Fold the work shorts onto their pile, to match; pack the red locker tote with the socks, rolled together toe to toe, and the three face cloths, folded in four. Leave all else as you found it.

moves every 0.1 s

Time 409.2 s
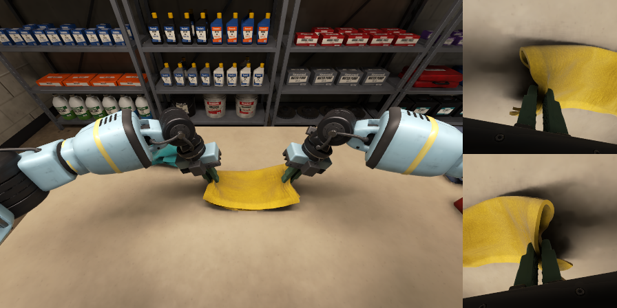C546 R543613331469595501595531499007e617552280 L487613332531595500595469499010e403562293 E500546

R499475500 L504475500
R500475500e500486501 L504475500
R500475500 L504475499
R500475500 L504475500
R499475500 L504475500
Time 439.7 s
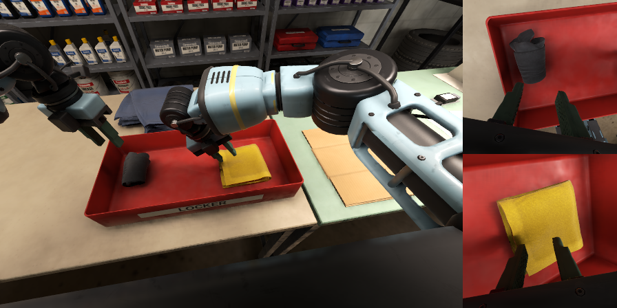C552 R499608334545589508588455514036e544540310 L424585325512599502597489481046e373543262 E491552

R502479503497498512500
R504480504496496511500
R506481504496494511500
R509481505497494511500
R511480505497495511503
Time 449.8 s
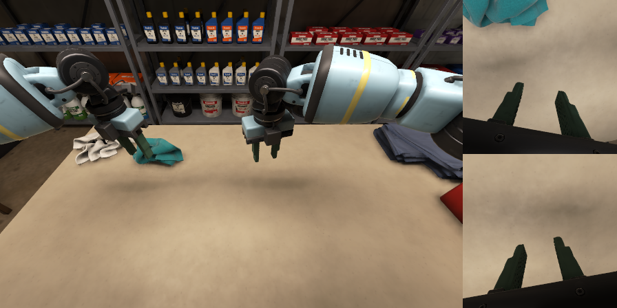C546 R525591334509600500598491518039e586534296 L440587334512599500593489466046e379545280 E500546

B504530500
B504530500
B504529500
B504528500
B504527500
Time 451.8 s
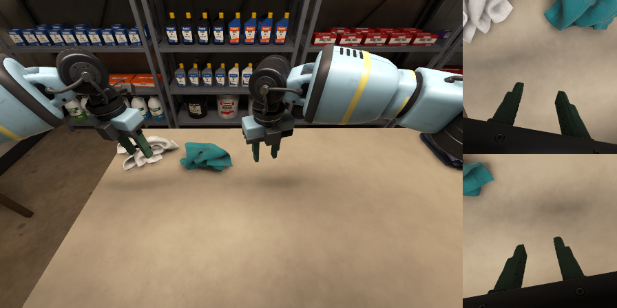C546 R525591334509600500598491518039e586534296 L440587334512599500593489466046e379545280 E500546

B501508500
B501507500
B501506500
B501504500
B500503500
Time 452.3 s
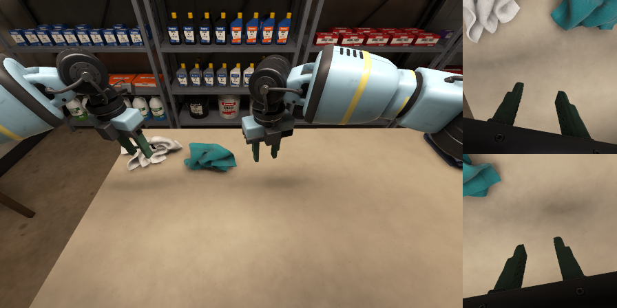C546 R525591334509600500598491518039e586534296 L440587334512599500593489466046e379545280 E500546

hold
hold
hold
hold
R498501502500502501500
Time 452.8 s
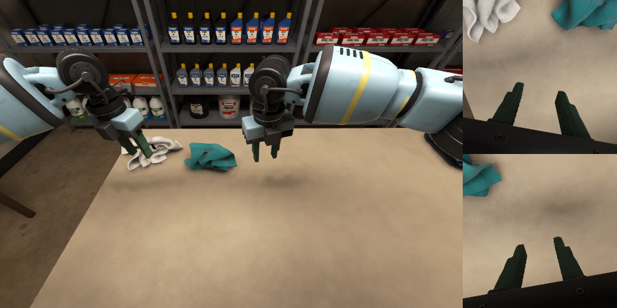C546 R524591334509600500598491517039e586534296 L440587334512599500593489466046e379545280 E500546

R495501505500504502500
R491503508500507503500
R489505510501509504500
R487508512501511504500
R486510514501512505497
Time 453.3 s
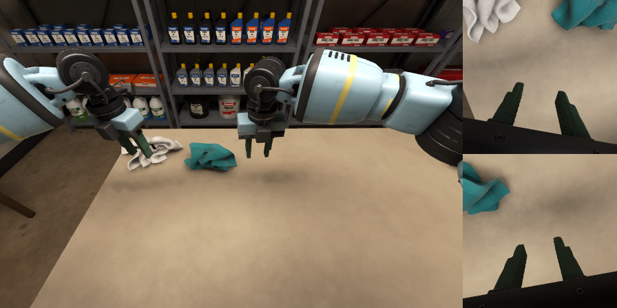C546 R519594340503600500600497502038e582536298 L440587334512599500593489466046e379545280 E500546

R486513515501512505500
R487514516501512505500
R487515516501512505500
R487516516502512505500
R487517516501511505500
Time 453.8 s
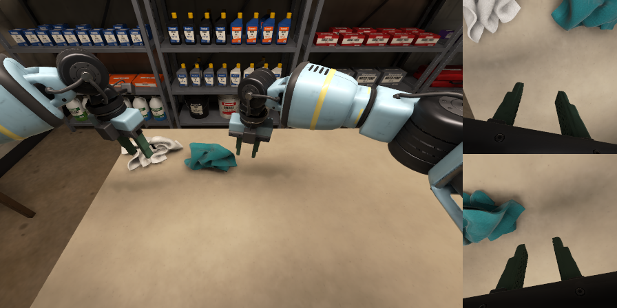C546 R512602348494600503598506479036e576542299 L440587334512599500593489466046e379545280 E500546

R488519517501511504500
R488521518501510504500
R489524517501509503500
R491524516501508503500
R492521514501507502497
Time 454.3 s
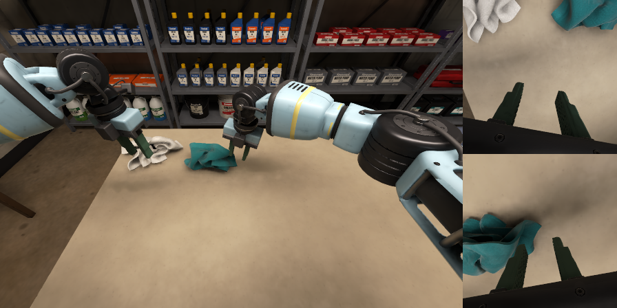C546 R507614357488599505592513463036e567550300 L440587334512599500593489466046e379545280 E500546

R494516510500505502500
R496512507500503501500
hold
R499502501501501500500
R500500500
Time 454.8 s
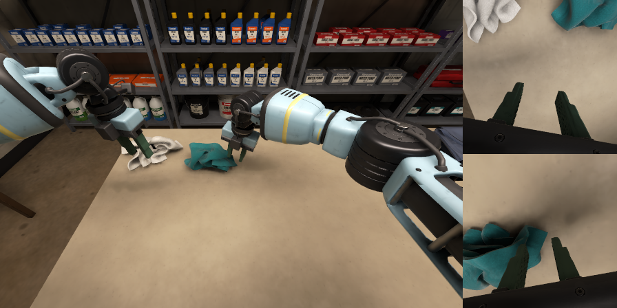C546 R505618360487599506590514459033e563553300 L440587334512599500593489466046e379545280 E500546

R500500500500500500500
hold
hold
hold
R502502499500499500500
R505505499500497500500
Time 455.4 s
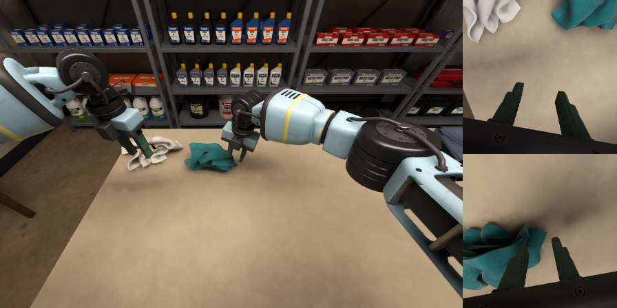C546 R506619360487599506591514460033e563553300 L440587334512599500593489466046e379545280 E500546

R506509499500496500500
R506511499500495500500
R504511500500495500500
R501511501500495500500
R496510501
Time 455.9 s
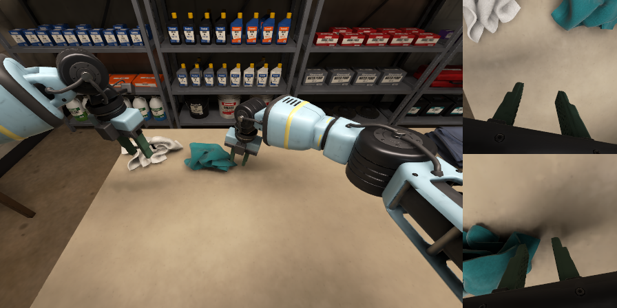C546 R507624359487599504594514468033e564556300 L440587334512599500593489466046e379545280 E500546

R494508501500499500500
R494505502
R495503502
R497502501
hold
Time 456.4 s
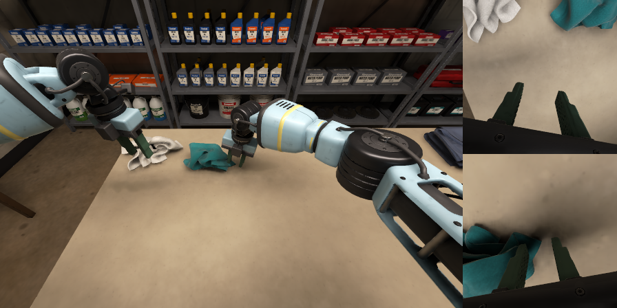C546 R505627360487599504594514469033e560558299 L440587334512599500593489466046e379545280 E500546

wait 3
R500501500
R500503500
R500505500
R500505500
R500505500
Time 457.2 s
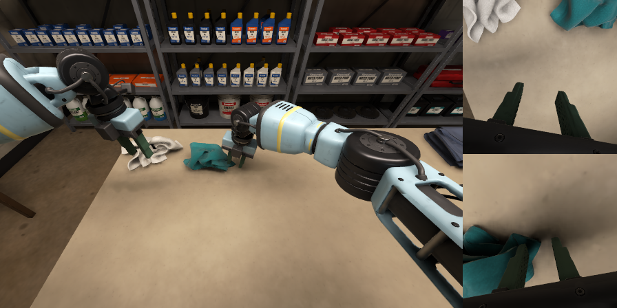C546 R505628360487599504594514469033e560559299 L440587334512599500593489466046e379545280 E500546

R500505500
hold
hold
R499504500500500500496
R498504500500500500491
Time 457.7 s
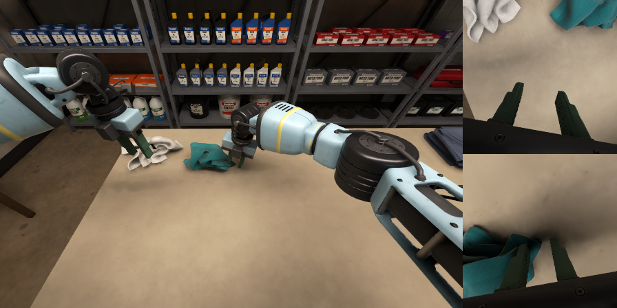C546 R505629360486599505594514469025e560559299 L440587334512599500593489466046e379545280 E500546

R498504500
R496503501500500500494
R496503501500500500500
R496502501500500500493
R496502501
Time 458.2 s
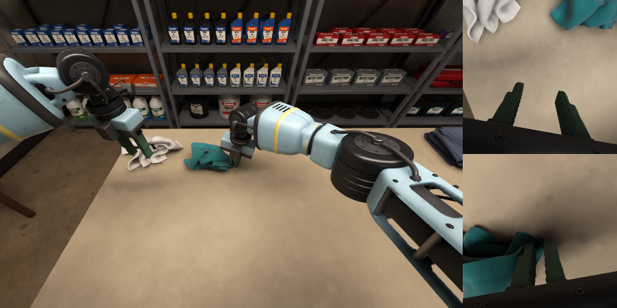C546 R504629361487599504594514469013e558559299 L440587334512599500593489466046e379545280 E500546

R497502501500500500496
R497502501
R498502501500500500497
R498502501
R498502501
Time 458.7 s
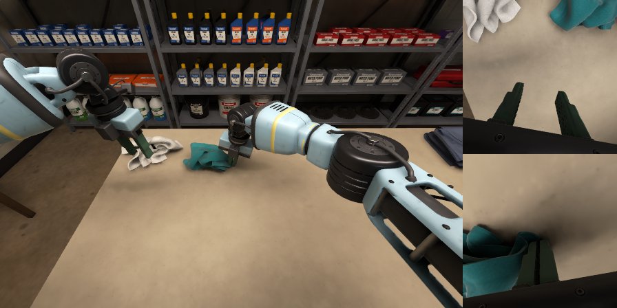C546 R502629361486599504594514469003e556559299 L440587334512599500593489466046e379545280 E500546

R498502501
R498502500
R498502500
hold
hold
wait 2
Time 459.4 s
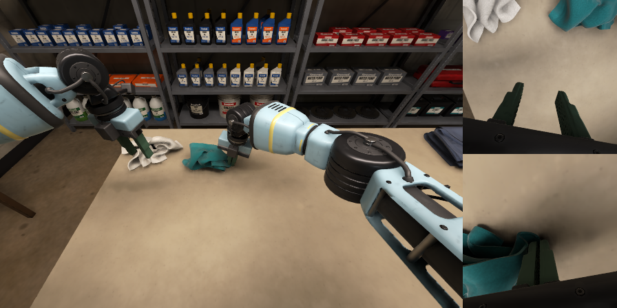C546 R502629361487599505594514469003e555559299 L440587334512599500593489466046e379545280 E500546

R500497500 L500500500500502499500
R500491499 L500500499501504498500
R500484499 L500499498501505497500
R500477499 L500498498501507496497
R500472499 L500498498501509496500
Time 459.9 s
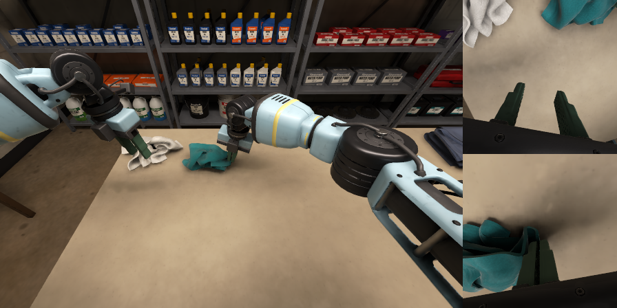C546 R502622361487599505594514469003e557556300 L440587334516599500590486459043e378546279 E500546

R500471498500499500500 L500499497502510495500
R500470498500496499500 L500499497503509495500
R500470497501492499500 L501498497503507494500
R501470497502489499500 L501498497503506494500
R502470496502488498500 L501498497504506494500
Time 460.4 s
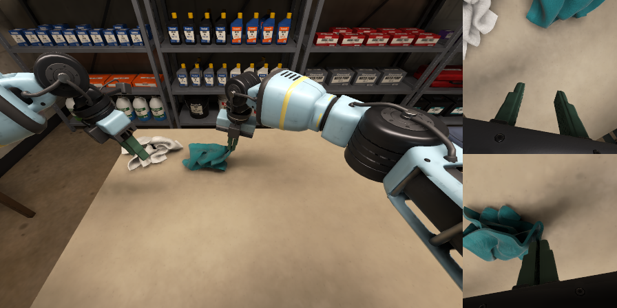C546 R502606360487599505597513479003e561547301 L440586332526597501581479445043e374547275 E500546

R502470494501488498500 L502497498504506493500
R502470494501488498500 L502497497504505493500
R503470494502488498500 L503498497504505494500
R503470493502488498500 L503498497504506494497
R503470493502488499500 L504498497503506494500
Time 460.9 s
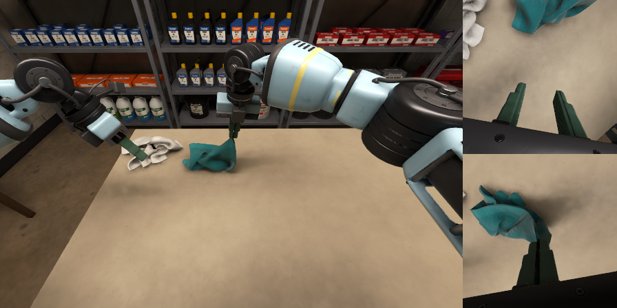C546 R503588356490599506599510504003e564538300 L441585330539592505570474434040e370549271 E500546

R503471493502488499500 L504498497503506494500
R503472493502488498500 L504497497504506494500
R503472493501487498500 L504498497504506493500
R503473493501487498500 L503498497504505494500
R504474493502487499500 L503498498505504494500
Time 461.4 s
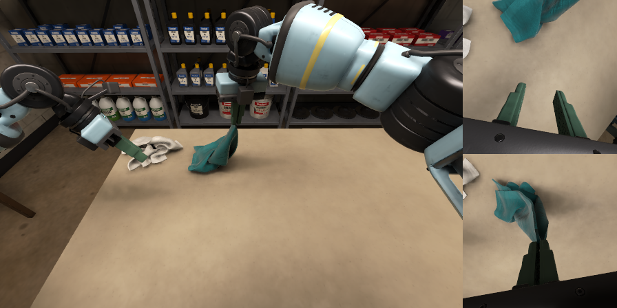C546 R505573352491599507596506527003e567530299 L444583329549587507560472425040e368551267 E500546

R504474493501487499500 L505498499506504495500
R504474493501487499500 L505499498506504495500
R503475493501487499500 L505498498507504495500
R504476493501487499500 L505498498507504495497
R504475492501487499500 L506498498506504496500
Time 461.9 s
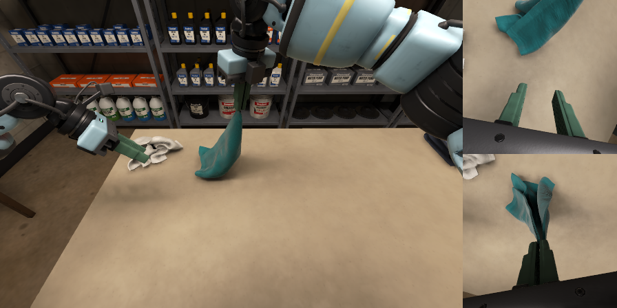C546 R507559348491599507587504550003e569524298 L446582328558580513552476418037e365553263 E500546

R505476492501487499500 L506498497506504496500
R505476493501487499500 L507498497506504495500
R504476493501487499500 L507498497506504495500
R504477492501487499500 L507499497507504495500
R505477492501487499500e503487495 L508499497507504495500
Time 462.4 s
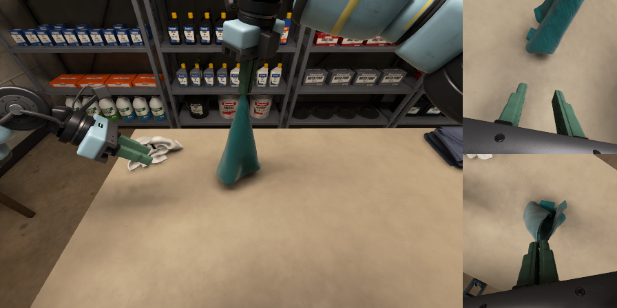C546 R509548345491599507574502568003e571518296 L450582326565574517544481412037e364554259 E500546

R505477492501486499500e503485494 L508499497506504495500
R504477493501486499500e501488495 L509498497506503495500
R504477493502487499500e501487495 L509498498507503495500
R505478493501487499500e501487494 L510500498508503496497
R505477493501487499500e501486493 L511499497509503496500
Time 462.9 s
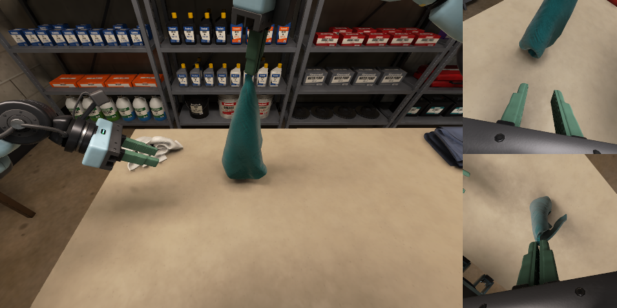C546 R512534340491599507552499585003e572510293 L455581325573564522537491407034e362556257 E500546

R504478494501487499500e500485492 L512500497508502495500
R504481495501489499500e499483492 L512500498507501496500
R503484496501491499500e500484491 L510500499506501497500
R502488497501493499500 L508500499505501497500
R502492497501495500500 L506501499504501498500
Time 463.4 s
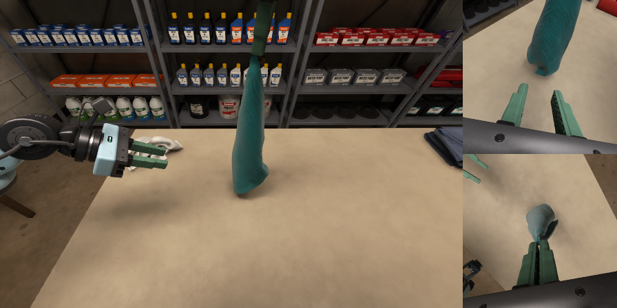C546 R513526338491599507536496593003e571503289 L460581324578556528534499406034e362558256 E500546

R501496498500497500500
hold
hold
hold
hold
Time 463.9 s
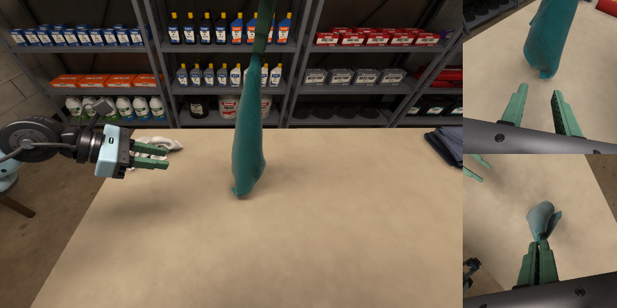C546 R513525337491599507535497594003e572502289 L461581324578556528534500406034e362558255 E500546

hold
hold
hold
hold
hold
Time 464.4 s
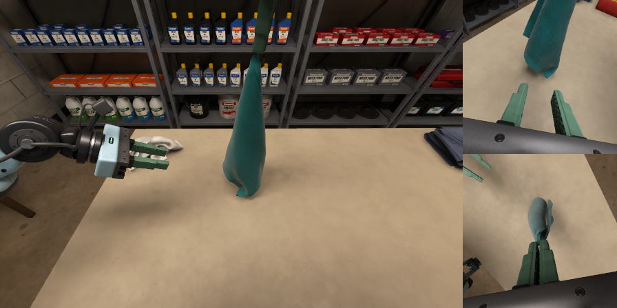C546 R513525337491599507535497594003e571502289 L461581324578556528534500406034e362558255 E500546

hold
hold
hold
hold
hold
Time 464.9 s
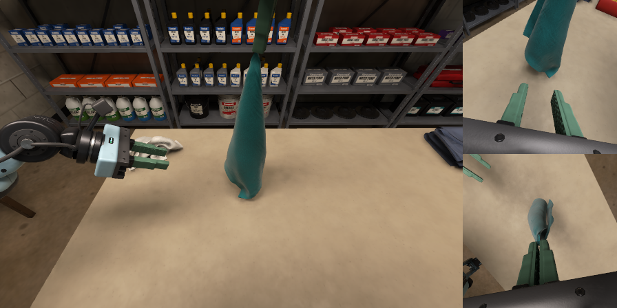C546 R513525337491599507535497594003e571502289 L461581324578556528534500406034e362558255 E500546

hold
hold
hold
hold
hold
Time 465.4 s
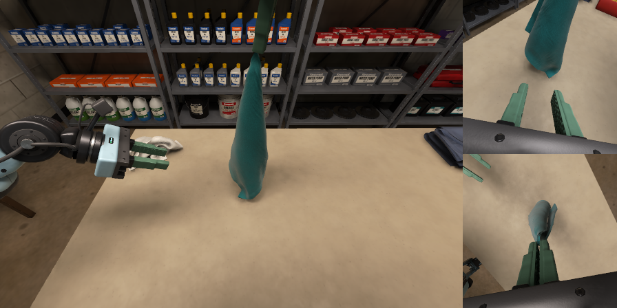C546 R513525337491599507535497594003e571502289 L461581324578556528534500406034e362558255 E500546

hold
hold
hold
hold
hold
